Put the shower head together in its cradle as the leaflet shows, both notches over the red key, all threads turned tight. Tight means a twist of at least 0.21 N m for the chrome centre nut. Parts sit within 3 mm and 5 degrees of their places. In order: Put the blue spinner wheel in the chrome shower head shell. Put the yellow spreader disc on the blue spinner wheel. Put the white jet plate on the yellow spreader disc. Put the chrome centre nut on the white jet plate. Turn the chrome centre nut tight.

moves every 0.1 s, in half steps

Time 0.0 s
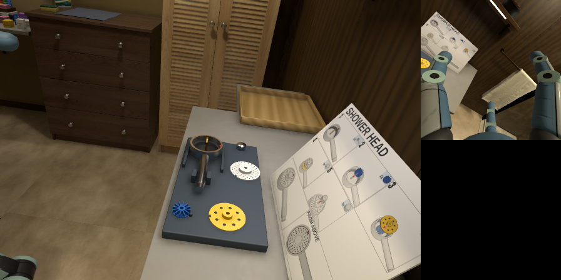C531 R450521307600508499501479402142t500418647i571541647m429541647e356462369

hold
B504502499
B514506496
B527511492
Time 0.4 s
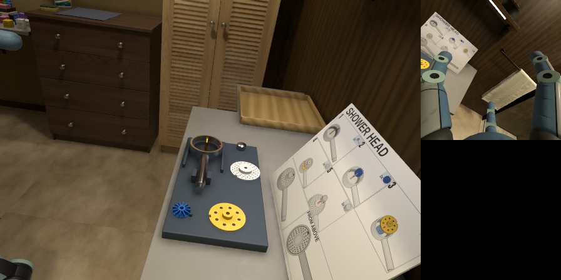C531 R452521308600508498500479402142t500418647i571541647m429541647e358462370

B540516489
B549520486
B554522485
B554523484
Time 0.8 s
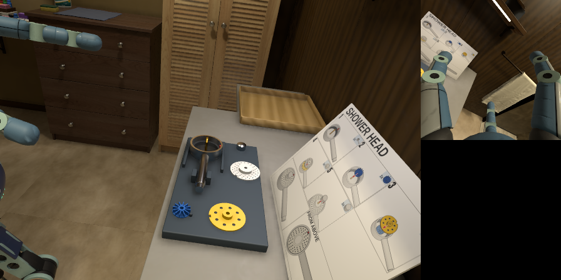C531 R470521317599508494496478402142t500418647i571541647m429541647e377462381

B551521485
B545518487
B534514491
B522509494
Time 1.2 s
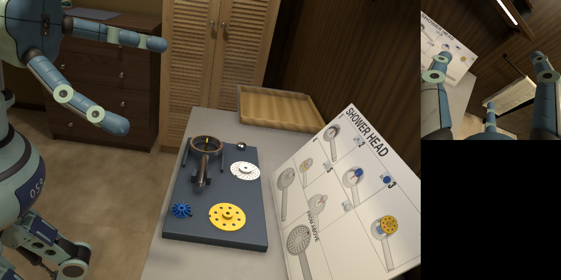C531 R486521323599509490492478403142t500418647i571541647m429541647e395462392

hold
hold
hold
hold
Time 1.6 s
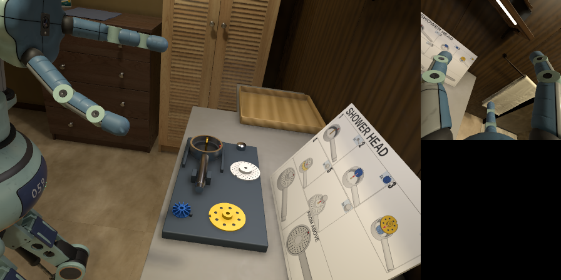C531 R485521323599508490492479403142t500418647i571541647m429541647e397462393

hold
hold
hold
hold
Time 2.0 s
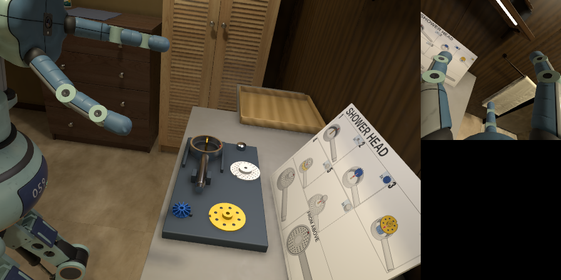C531 R485521323599508490492479403142t500418647i571541647m429541647e397462393

R506516513507498507500t500512500i490494500m510494500
R514534530516494517500
R519552545525492527500t500510499i491495499m509495499
R520566555531492538500t500507499i491495499m509495499
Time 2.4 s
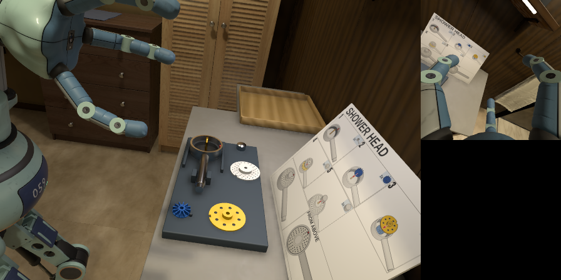C531 R488530330597524497499492400122t500431647i560534647m440534647e396462394

R518572563532494543500t500506500i490495500m510495500
R515574563531496545500t500506500i490494500m510494500
R513574560530498547500t500506500i489494500m511494500
R510572556526502549500t500507500i490494500m510494500
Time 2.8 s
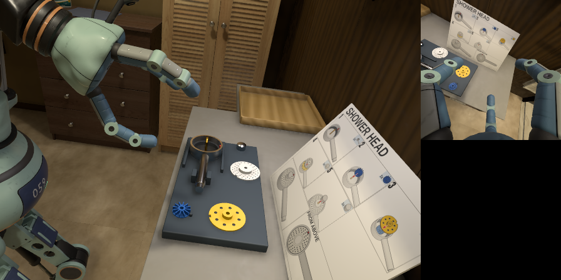C531 R491547344583555508499515401097t500439646i547527647m453527647e395462395

R507572554522506549500t500508500i490494500m510494500
R504570550518508547500t500508500i490494500m510494500
R504570547517510548500t500509500i490494500m510494500
R506568544513510548500t500509500i490494500m510494500
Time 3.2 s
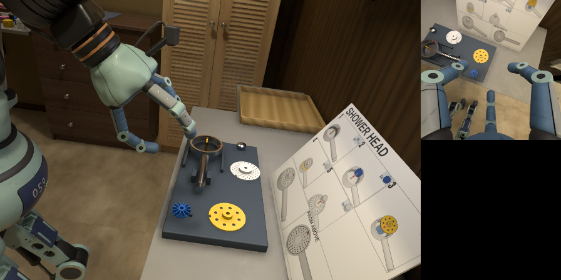C531 R492563355559580512486525404072t500449647i535520647m465520647e397462391

R507568542509512546500t500510500i496497500m504497500
R506568539506516544500t500512500i496498500m504498500
R508564536503518542500t500508500i499500500m501500500
R511562532499518539500t500506499i489494497m511494497
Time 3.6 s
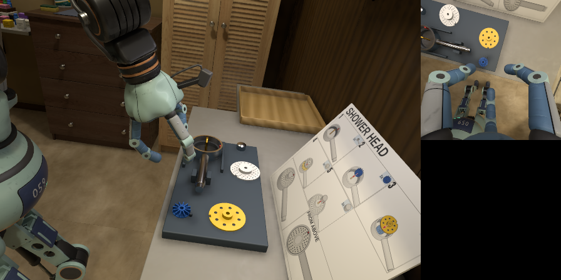C531 R493578363532594509468520408058t500461647i531518647m469518647e409464386

R513562532497518538500t500504500i499499500m501499500
R518566532495518535500t500508498i491494497m509495497
R522578533494518532500t500502500i504502501m496502501
R522586533495516527500
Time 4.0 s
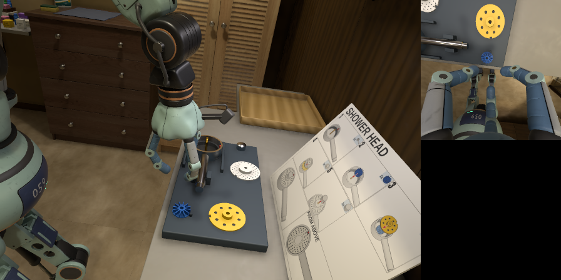C531 R496594370507600503452506412046t500467646i526515645m474515645e427471384

R517590525495512520500
R512582515495508511500t500499501
R505562508
R502540504500502500500
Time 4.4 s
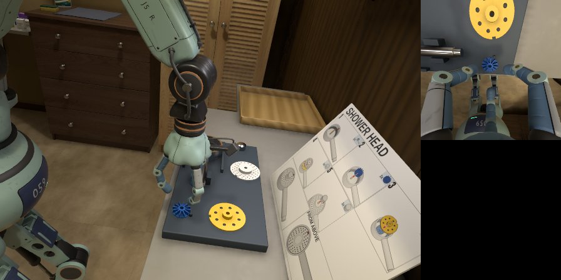C531 R498610373500600500448500415053t500465647i530517646m470517646e442480384

R500520500
R498510499
hold
hold
hold
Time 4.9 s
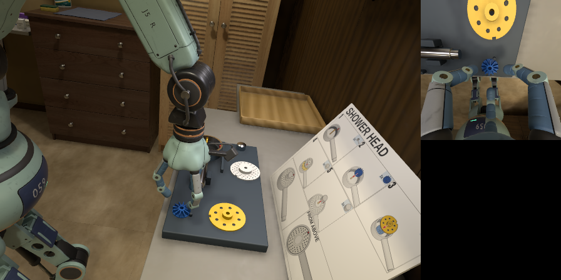C531 R498612373500600500448500415053t500465647i530517646m470517646e444481383

R496514502
R492528505
R493536503
R494536501
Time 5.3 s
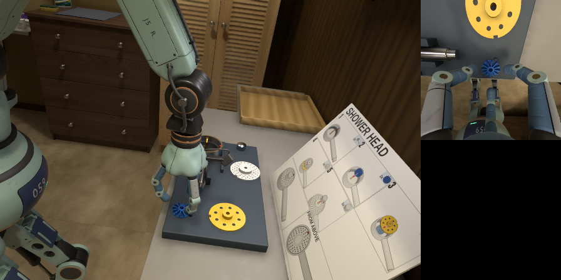C531 R497617374500600500448500415053t500465647i530517646m470517646e446483383

R497534501
R500530500
R500520500
R500512500
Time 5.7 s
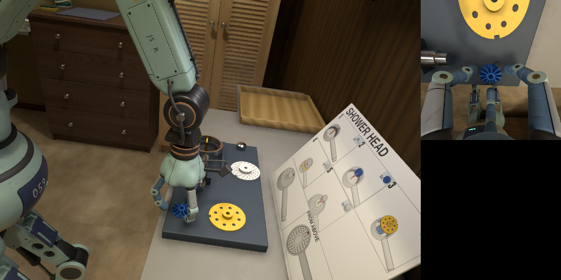C531 R496623374500600500448500415053t500465647i530517646m470517646e450487383

R500506500
hold
hold
R500502500t500505500i497498500m504498500
R500498500
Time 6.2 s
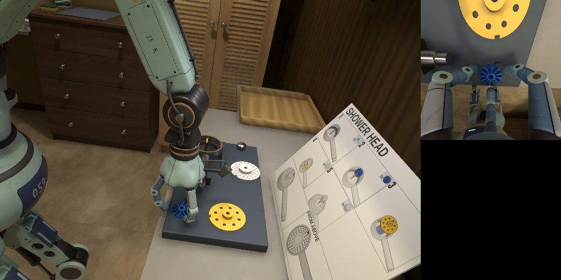C531 R496623374500600500448500415052t500466647i530517646m471517646e450487383

Rt500505500
Rt500505500i497498500m504498500
Rt500505500i497498500m504498500
Rt500505500i497498500m504498500
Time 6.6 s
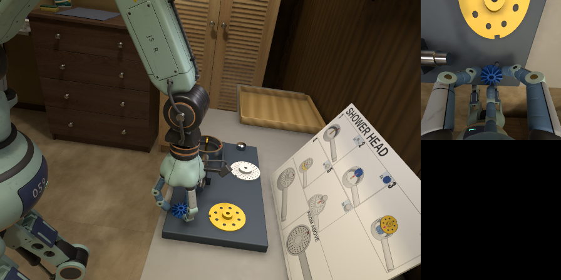C531 R496623374500600500448500415042t500473647i526515646m475515647e450487383

Rt500505500i497498501m499500500
Rt500505500i497498501
Rt500503499i497498499m505497499
R500496500t500505497i492495496m512494496
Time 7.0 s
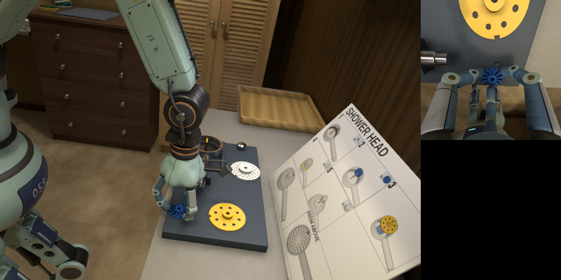C531 R497623374500600500448500415038t500477647i524514647m474515647e450487383

R498478499t500508496i489493494m515492494
R499456502i489494495m513493495
R501432510i489495496
R503418525500502500500i489496496m511494496
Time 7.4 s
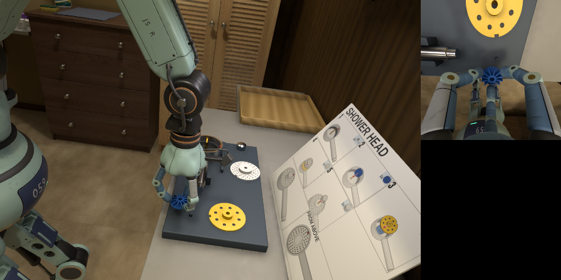C531 R497614374500600500448500415036t500477646i524513646m476514646e444482384

R511440558m512493495
R519474592t500510496i487494495m514492494
R523492608502502501500t500508497i489495496m513493495
R523498608m512494496
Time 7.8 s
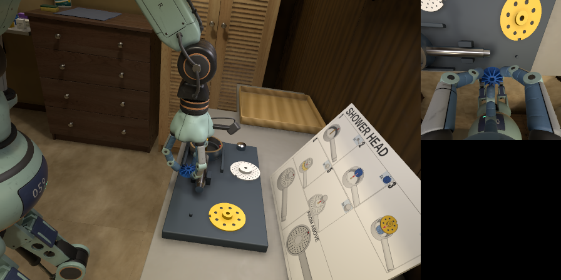C531 R500606391500600500447500415036t500477646i523513646m476513646e441479391

R521500610502502501500t500509496i488494495m514493494
R523500608t500510496i486493494m515492494
R522500605t500509496i488494495m514493494
R521500607501502498500t500507497i489495496m512494495
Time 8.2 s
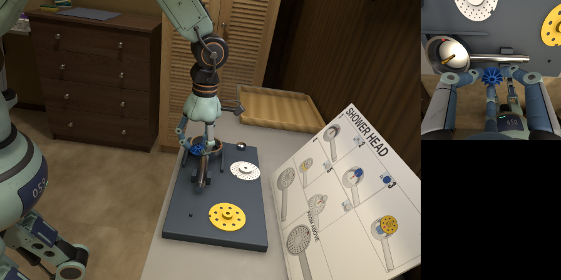C531 R505606415500600499446499416035t500477646i523513646m476514646e444482401

R520500601t500508497i488495496m513493495
R519502592t500507498i489495496m512493496
R514504565
R509506539502502501500
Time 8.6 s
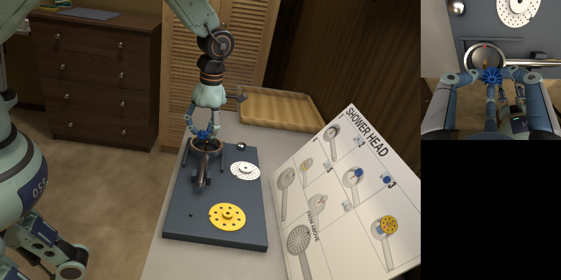C531 R509606434500600499445499416036t500477646i523513646m476514647e447486410

R503506518t500508497m512494495
R502504508503500499500
R501504503
hold
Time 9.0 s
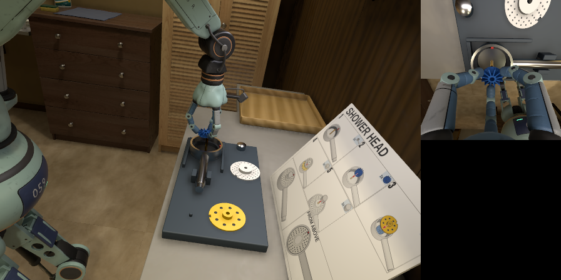C531 R510607437500600500445500417036t500477646i524513646m476514646e448488411

hold
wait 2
R501500498
R506500499
R507502500
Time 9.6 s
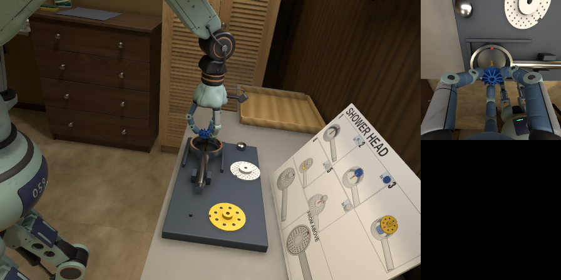C531 R510607437500600500445500417036t500477646i524513646m476514646e448488411

R507502500
R507502500
R504502500
R502504501
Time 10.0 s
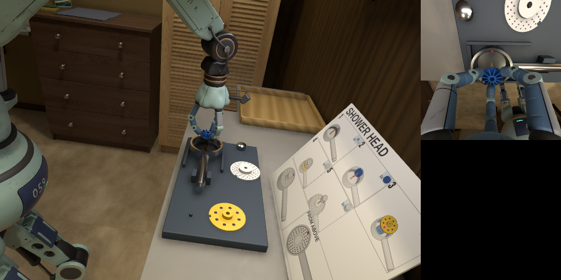C531 R511608436500600500445500417036t500477646i524513646m476514646e449489411

R500506500
R500510500
R500510500
R500510500
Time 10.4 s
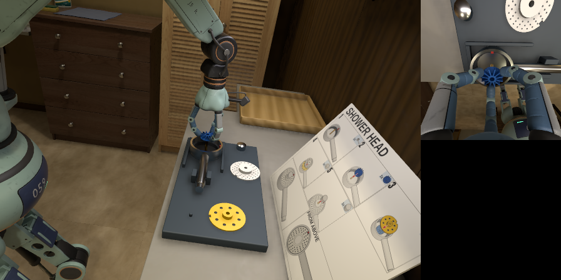C531 R511610437500600500445500417036t500477646i524513646m476514646e450490411

R500510500
R500512500
R500512500
R500510500i488496496
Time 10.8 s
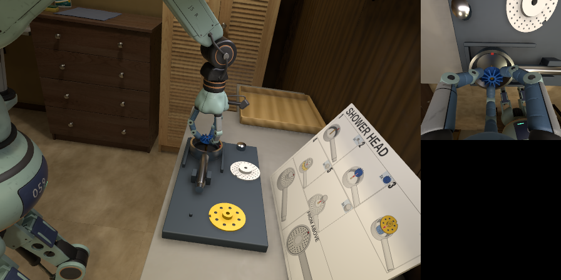C531 R511612437500600500445500417036t500477646i524513646m476514646e451491412

R500510500
R500510500
R500510500
R500510500
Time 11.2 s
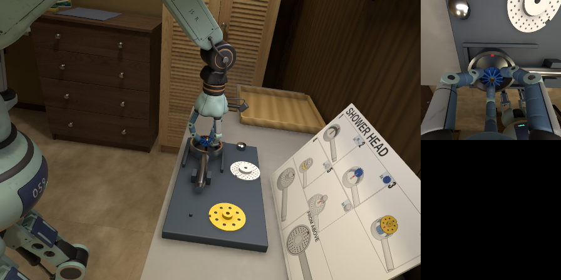C531 R511614437500600500445500417036t500477646i523514646m476514646e452492412

R500510500
R500510500
R500512500t500507497m513495495
hold
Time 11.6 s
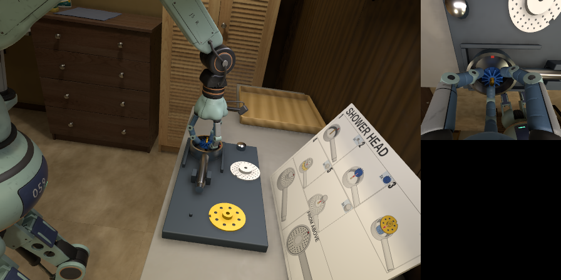C531 R511616437500600500445500417036t500477646i523514646m476514646e453493413

R500504500
hold
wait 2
Rt500503499i494497498m507497498
Rt500499500i499500500m501500500
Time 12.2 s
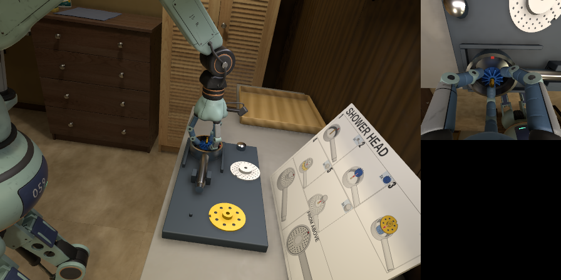C531 R511617437500600500445500417036t500477646i524514646m476514647e453493413

Rt500498500i502501500m498501500
Rt500496500i503502500m497502500
Ri503502500m497502500
Rt500496500i502501500m498501500
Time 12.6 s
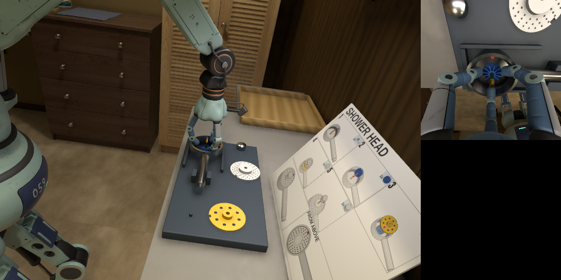C531 R511617437500600500445500417043t500473646i526516646m473516647e453493413

Rt500496500i500499500m500500499
Ri499500500m500499500
R500486500
R500462500i500500501
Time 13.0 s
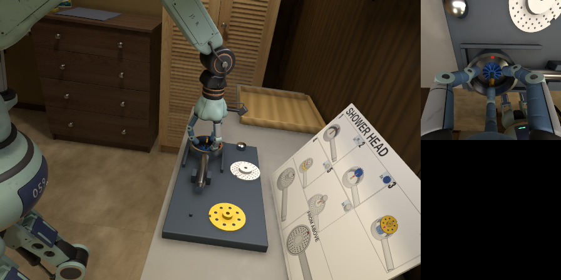C531 R511616437500600500445500417046t500469646i526516646m473516647e453493412

R503448480i501500500
R509448447
R517462416
R517484400
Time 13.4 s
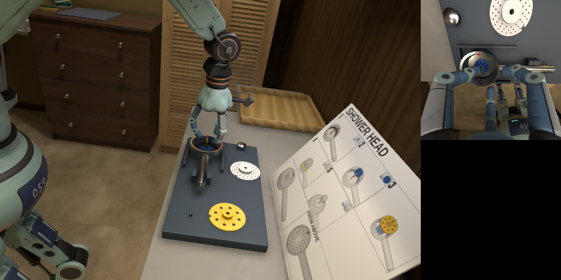C531 R513606426500600501445501417046t500469646i527516646m473516647e449487406

R520496392
R522500389497500501500
R522500389
R522502389
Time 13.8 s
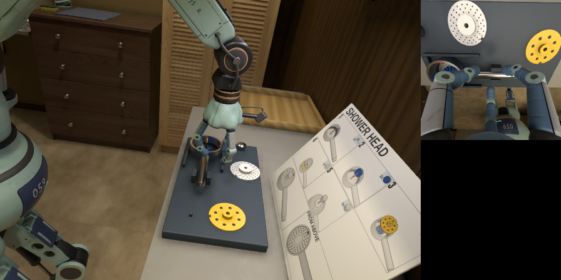C531 R517605403500600500445500417046t500469646i527516646m473516647e450487396

R519502389
R519502389
R520514399498500499500
R516538418
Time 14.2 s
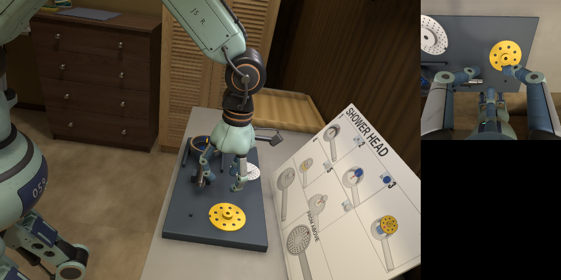C531 R522606379500600501445500417046t500469646i527516646m473516647e453490386

R512548446
R506542475
R501530494
R499516502
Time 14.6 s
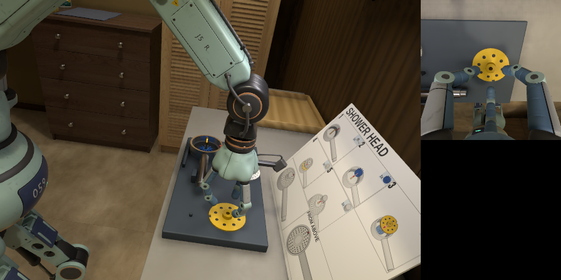C531 R523615372500600500445500417046t500469646i527516646m473516647e458495382

R499508502
hold
hold
hold
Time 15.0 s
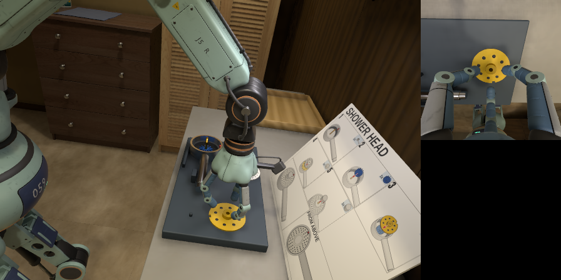C531 R523616372500600500445500417046t500469646i527516646m473516647e458496382

R503512499t500504500i496498500m504498499
R506524499
R504526498i496498500m504498500
R500522500t500502500i496498499m505497499
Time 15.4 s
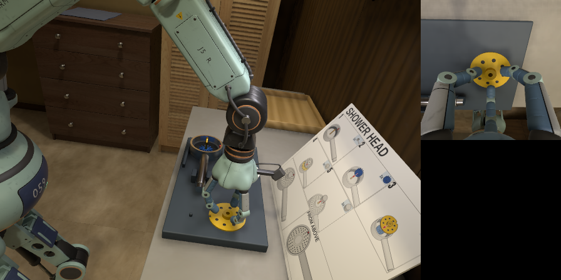C531 R524621372500600500445500417038t500473646i524514646m476514646e460498382

R500514500t500499500i500499500m499500500
R500508500t500505499i494496498m505497498
R500504500t500500501i500500501m499501501
Ri501501501
Rt500498501
R500502500m498501501
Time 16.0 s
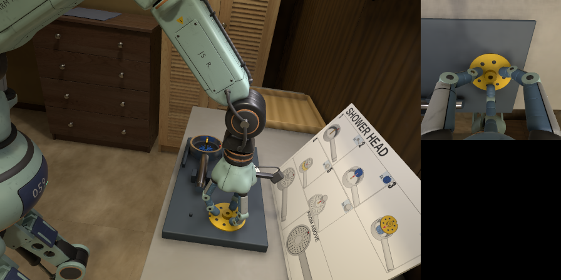C531 R524622372500600500445500417035t500474647i522513647m478513646e461499382

Rt500505500i496498500m503498501
R500504500
Rt500506500i496497500m504498500
Rt500505500i496497500m504497500
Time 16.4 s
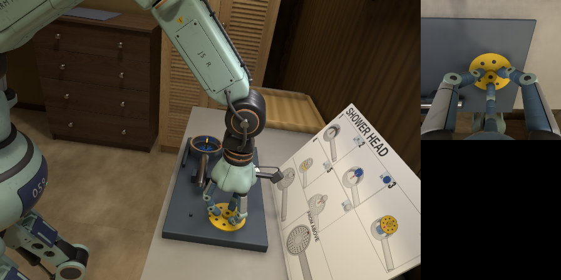C531 R523622372500600500445500417026t500480647i518511647m482511646e461499382

Rt500505500i496497500m504498500
Rt500501500i496498500m504498500
Ri495498500m504498500
R498508499t500502500i499500500m500499500
R500512500t500507497i494497497m505497497
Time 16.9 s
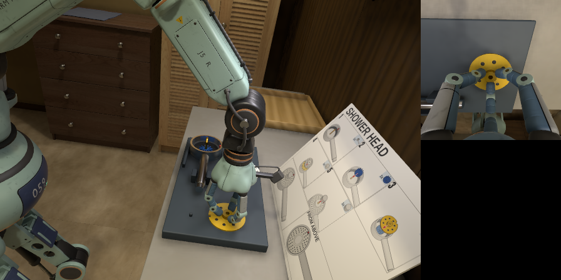C531 R524622372500600500445500417020t500481647i516509647m484509647e461499382

R500514500t500512495i489494494m511494494
R498516499t500514494i485491492m515492492
Ri486491492
Rt500512495
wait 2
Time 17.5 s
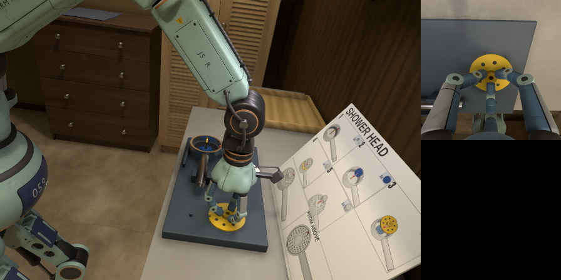C531 R524622372501600500445501417017t500483646i515509646m486508646e461499382

R498492499
R498470499499496502500
R500442500500478500500
R499428506500454500500i486491492
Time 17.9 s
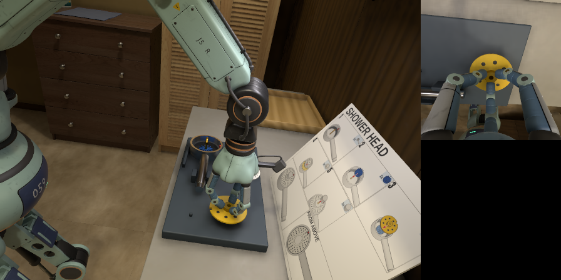C531 R524614372500600500455500411017t500483646i515509646m486508646e459496382

R493434531498424499500m514493493
R488450558497402501500
R484472575499396502500
R484492582499394502500
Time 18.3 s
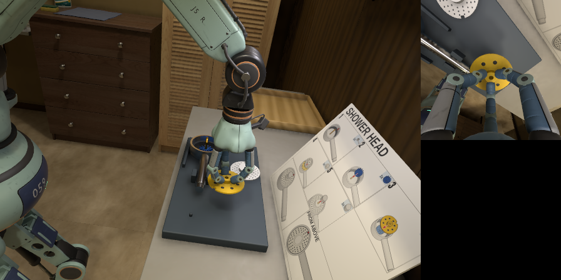C531 R521605385500600500525500403017t500483646i515509646m486508646e452489388

R484500582500392500500
R484500579500392500500
R484500579500392500500
R485500578500394500500
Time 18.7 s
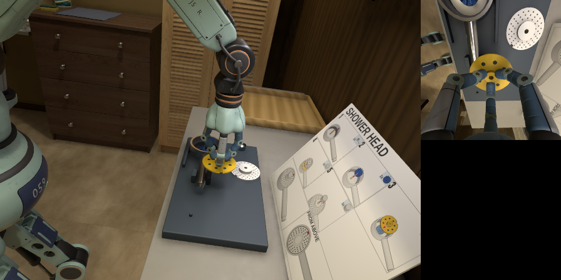C531 R518605402500600500587500451017t500483646i515509646m486508646e450487395

R484500579500392500500
R483500581500392500500
R481500584500392500500
R482500586500396500500
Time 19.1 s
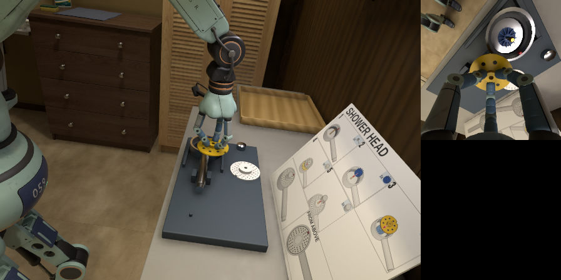C531 R514605420500600500595500530017t500483646i515509646m486508646e449486403

R483502584500406500500
R484502575500424500500i486490492m514494493
R488504554500452500500
R493504534500476500500
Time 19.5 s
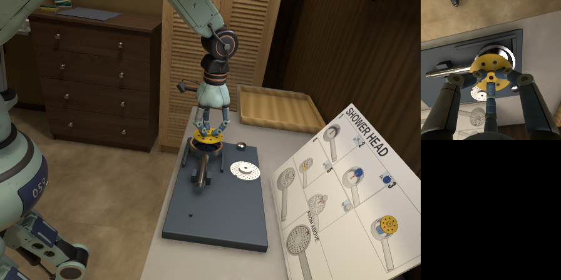C531 R511606434500600500570500571017t500483646i515508646m486508646e448487409

R497506517
R499506506
R499504502
hold
hold
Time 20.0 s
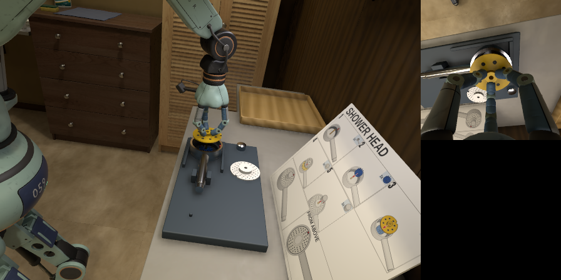C531 R511607436500600500569500572017t500483646i515508646m486508646e448488411

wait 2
R503502499
R503504499501500503500
R503506499500500504500
R503508499
